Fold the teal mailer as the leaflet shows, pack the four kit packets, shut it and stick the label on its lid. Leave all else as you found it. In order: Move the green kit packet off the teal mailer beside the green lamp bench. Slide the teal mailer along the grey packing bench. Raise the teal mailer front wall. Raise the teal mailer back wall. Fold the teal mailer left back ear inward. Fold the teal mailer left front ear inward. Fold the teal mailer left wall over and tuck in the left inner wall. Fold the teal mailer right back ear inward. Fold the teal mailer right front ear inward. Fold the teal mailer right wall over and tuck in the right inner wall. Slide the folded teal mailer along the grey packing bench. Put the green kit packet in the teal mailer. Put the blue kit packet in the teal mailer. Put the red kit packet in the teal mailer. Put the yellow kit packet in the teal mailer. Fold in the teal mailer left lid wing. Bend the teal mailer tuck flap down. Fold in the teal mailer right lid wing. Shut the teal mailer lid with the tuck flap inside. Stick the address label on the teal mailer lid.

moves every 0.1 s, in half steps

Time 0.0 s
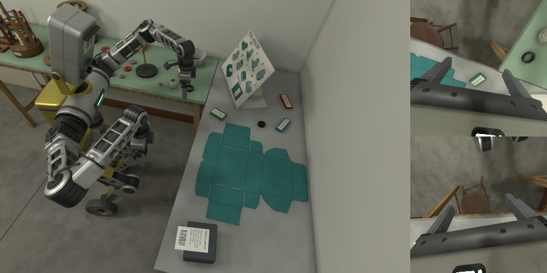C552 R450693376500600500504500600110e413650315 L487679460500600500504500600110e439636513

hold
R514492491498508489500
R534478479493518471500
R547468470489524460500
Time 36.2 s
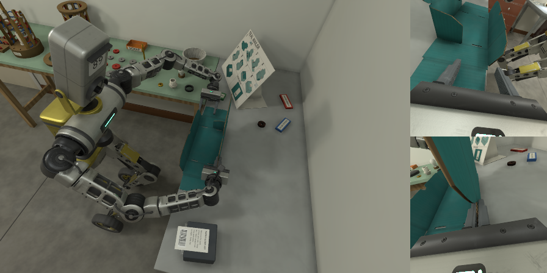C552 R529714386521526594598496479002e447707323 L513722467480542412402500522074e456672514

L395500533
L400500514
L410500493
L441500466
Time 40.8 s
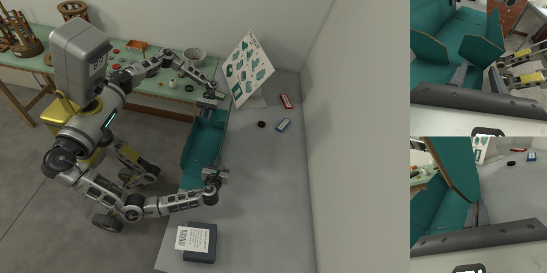C552 R529714386521526594598497479002e447707323 L511722449480542412402500522045e457672514

L541500590
L554486577498488494500
L568470563499472487500e506492498
L577462558497462483500
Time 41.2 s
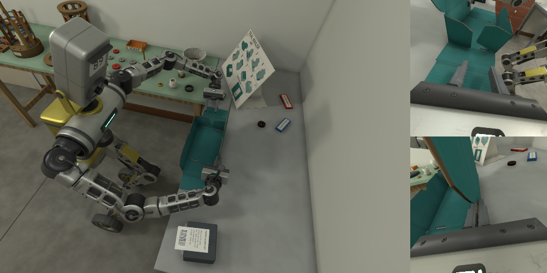C552 R529714386521526594598497479002e447707323 L523718467491542410401505512045e459672512

L580460558497460483500
R500500500503500498500 L581460560497460483500
R501498497508498497500 L578460560497462483500
R501496497512498497500 L561494556497472488500
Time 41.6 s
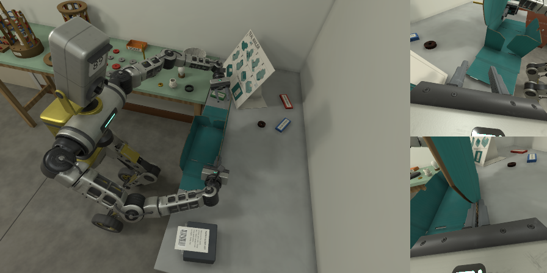C552 R529714386521524595598497479002e447708324 L540709480523538411403517483045e460672512

R502492499514500496500 L540536553497482492500
R503494498514500496500 L522542535500492496500
R503494498514500496500 L509520514
R502496499510500496500 L501504502
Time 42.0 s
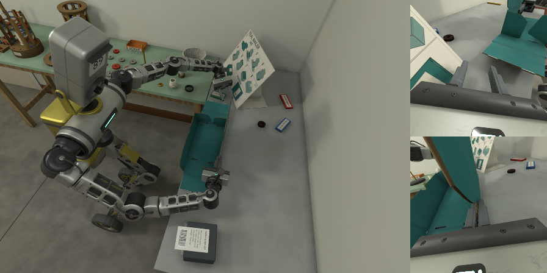C552 R530712386521515597598497479002e447708325 L546715488531537412405521475045e466677505

R500500500
hold
hold
L496504474500498500500
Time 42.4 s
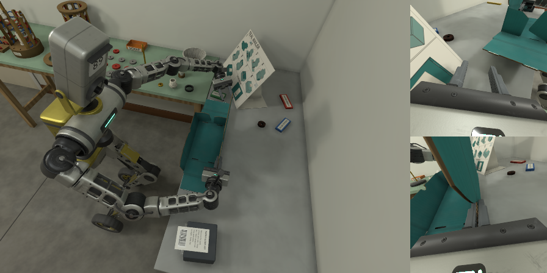C552 R530711385521514597598497479002e446708325 L546715487532537413406521475045e466677506

L490506447
L486506438
L488504444501500497500
R499504503500500500500 L492488465503498498500
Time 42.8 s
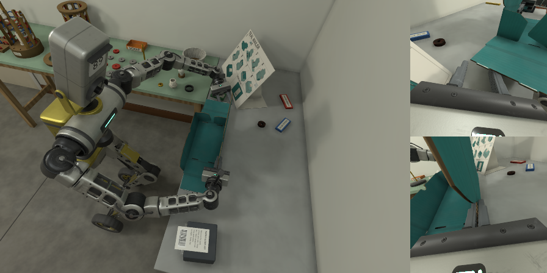C552 R530711385521514597598497479002e446708325 L543716475533537413406522474045e458674513

R499504503498500501500 L495474484505498504500
R499506503496500500500 L495476492500492519500
R500508504491500501500 L495488492491484534500e495482508
R502508506489500502500 L494494490484478546500
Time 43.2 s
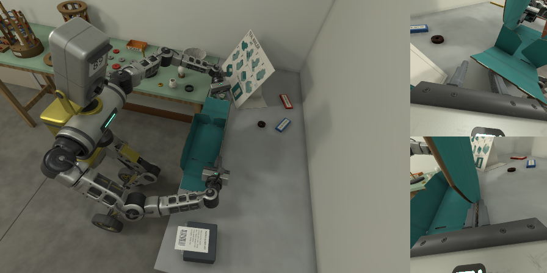C552 R530712386521519596598497479002e447708325 L542712472533540415406504465045e455670515

R502508506489498502500 L491496486483476551500
R502508506489498502500 L488496481483472556500
R499506506489500502500 L487492473483470558500
R498504504 L486482466484470557500
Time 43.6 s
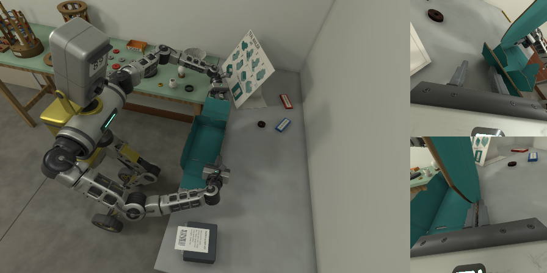C552 R530714387521525594598498479002e448707324 L539711468533544416423461449045e452668517

L484474460486468556500
L483474454488466555500
L483480451491466553500
L483486447491468549500
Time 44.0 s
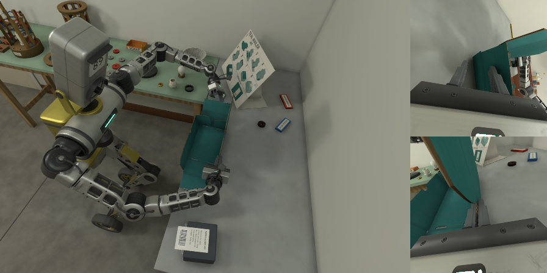C552 R530714387521525594598498479002e448707324 L535705458535551421459433438045e448666519

L482494445492470543500
L481500444497476533500
R500502500499498498500 L484506441502482522500
L487514442509490511500
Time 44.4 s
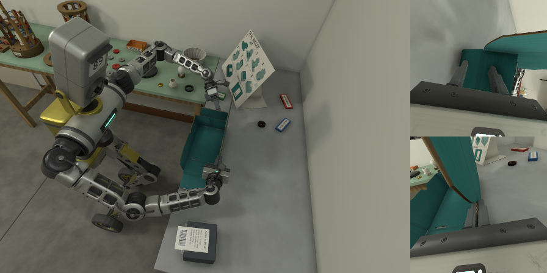C552 R530714387520526594598497479002e448706324 L531706445536558427485426434045e448665519

L488518448515496502500
R499502503 L491518460528500496500e524476485
L493516471542502492500e531464478
L494516480550502492500e533464477
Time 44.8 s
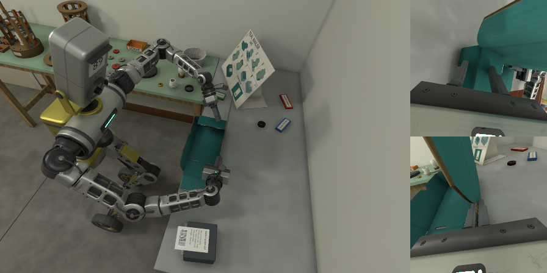C552 R530714386520526594598498479002e448706324 L530707438540572443482445418045e453660516

L495518489552502493500e537466472
L497520492554500492500e541460464
L498524494554500492500
L497530495555500494500e550474452
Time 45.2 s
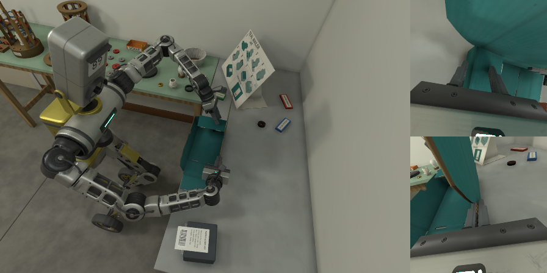C552 R530714386521526594598497479002e448706324 L530707437548584473479481404045e460652510

L497538495552500496500
L498556497533500500500
L497574499
L497590499
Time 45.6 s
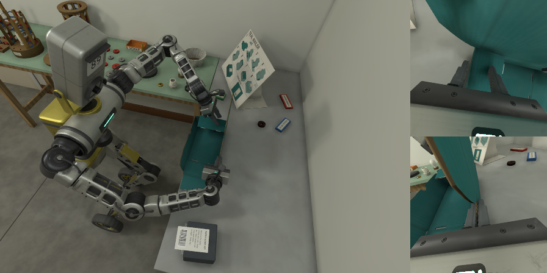C552 R530714386521526594598497479002e448706324 L530706437554583486479498402043e465649505

R506506501500500500500 L507506500501500502500
L507504500502500503500
L506510498
R502506499
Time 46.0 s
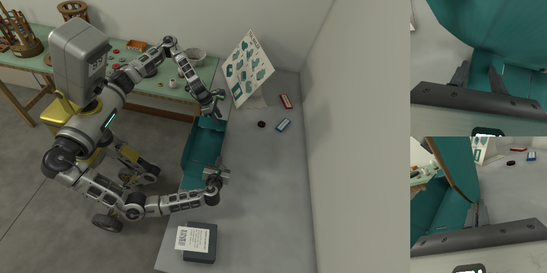C552 R530714386521526594598498479002e448706324 L531706436554583486479497402045e464650505

R503506501
L499512503
L499514503
L497528499505500508500
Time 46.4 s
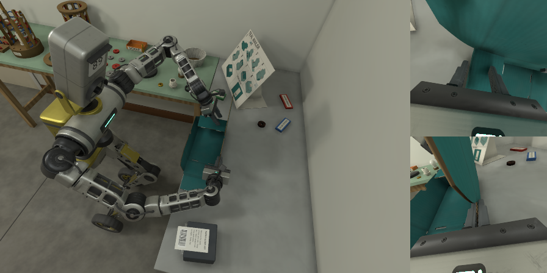C552 R530714386521526594598498479002e448706324 L531706436554583486479498402045e464649505

L495544496510500515500
L495560496510500515500e524498475
R503506501 L495572496
L493576497
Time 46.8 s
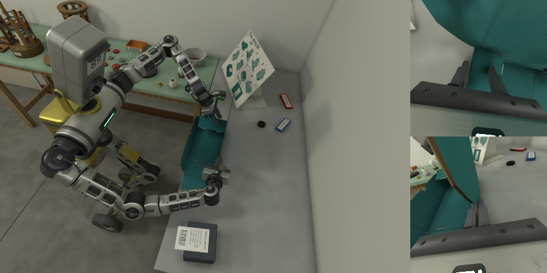C552 R530714386522526594598498478002e448705324 L531707436553584488479499402043e466648503

R504506500500500500500 L506506498501500502500
L506506498501500502500 B500500500
hold
R504506500 L502512503
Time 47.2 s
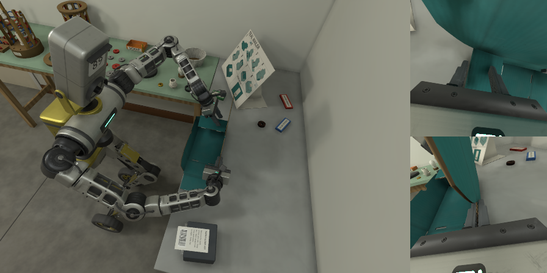C552 R531714386521526594598498479002e448706324 L531706436553584487479498402045e466649504

hold
L501512502
L501512502502500503497
L501510502502500503510
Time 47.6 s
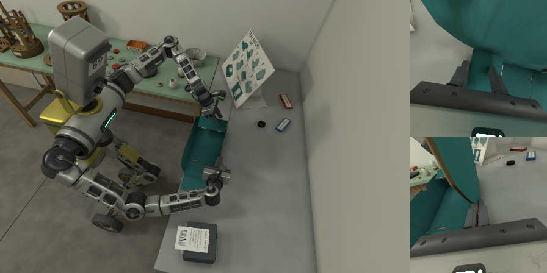C552 R531714386521526594598498479002e448706324 L531706436553584488479499402045e466649504

R506506498500504500500 L500510504496496498500
R510506496500506500500 L503512508486488490500
R514506496499510498500 L504512510478486488500
R517506494499514498500 L509512511475486487500
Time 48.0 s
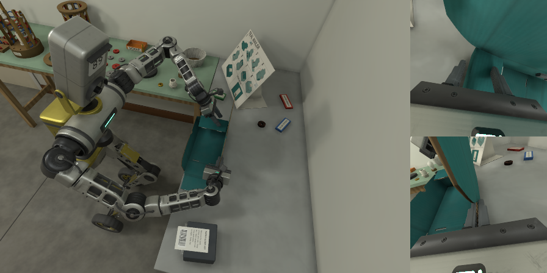C552 R532714386524526593597499476002e448706324 L532706437561577481486488402055e463652507

R519506493499516498500 L513512509471486488500
R521506492499518498500 L515512509469488489500
R523506492500520496500 L519514512469490489500e476522522
R523504492500520496500 L520516513469492492500
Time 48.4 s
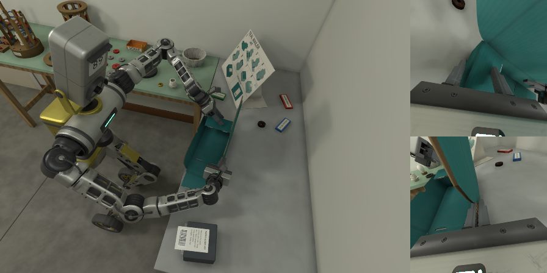C552 R535714385534527590594499465002e446707323 L535708438570565469491465407055e458657512

R519506493501518497500 L523514514465494494500
R517504494499516498500 L529516515464494495500
R518506495499516498500 L535516511466496495500
R520506494499518498500 L538514507470498493500
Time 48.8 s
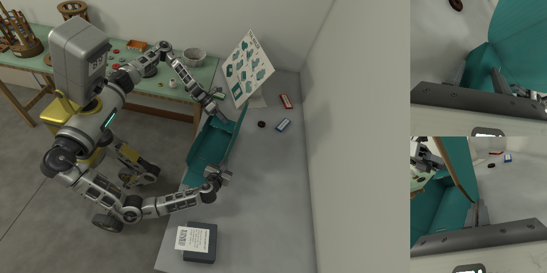C552 R538714385542527587590499457003e445709322 L541709439573551455490442419055e454662515

R517506494499516498500 L536514505476502489500
R516506495499514498500 L533512503484508486500
R514506496499512498500 L524510504493506488500
L513512506
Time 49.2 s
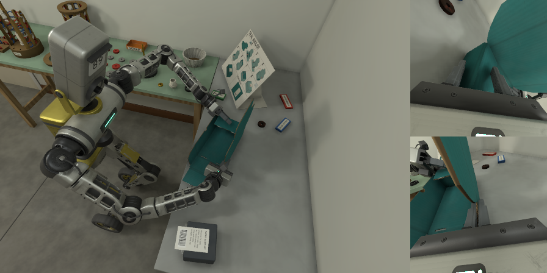C552 R540714384547527584587499451003e444710322 L546710438575539446481435427055e455667515

hold
hold
L502506503501500502500
hold
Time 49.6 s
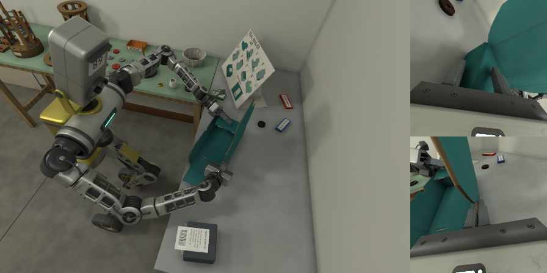C552 R540714384547527584587499451002e444710322 L547710438575539446481435427055e455668515

L507504500
L515504498
L522504493
L522504491e516508488
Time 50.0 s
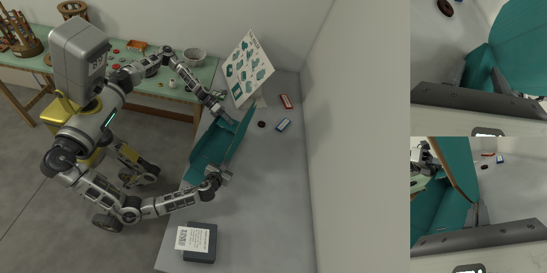C552 R540714384548527583587499450002e444710322 L550710437575539446481435427055e457667513

L524502489e516510488
L523502488
L520504490
hold
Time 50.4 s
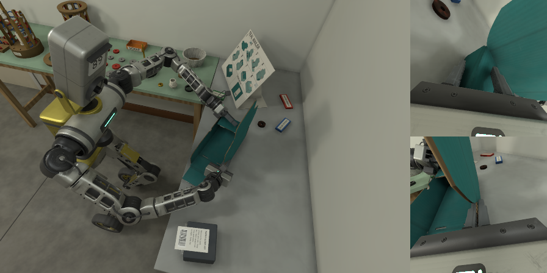C552 R540714384549527583586498449002e444710322 L553710435575539446481435426055e461668511

hold
hold
L500518500
L495530503
